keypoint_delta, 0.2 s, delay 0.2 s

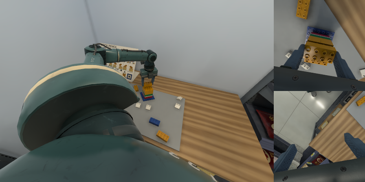R 326 186 -14, 0 100 0, -50 0 87, 110. L 79 449 555, 0 100 0, 97 0 24, 63. Base. Head 60 43. Camera 573, 0 69 73, 100 0 0

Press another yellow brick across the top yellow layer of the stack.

R500500500 L500509498491499500509500503 B500500500 E499500
